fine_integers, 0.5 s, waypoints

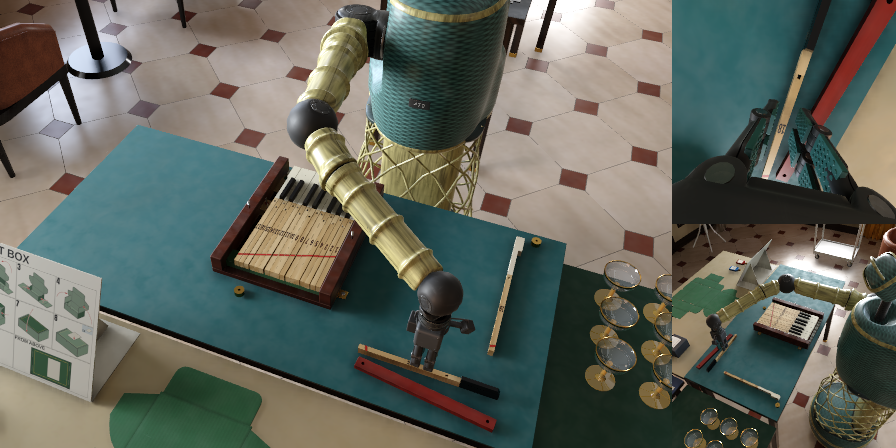R 895 167 864, -1 -1 -100, 100 -7 -1, 26. Base. Camera 1642 158 2050, -66 -18 -73, -28 96 2
89494,16677,86432,23024,21371,-150,2563,0,0,0

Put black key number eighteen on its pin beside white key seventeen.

89704,15374,83037,23023,21369,-152,2646,2,9,5
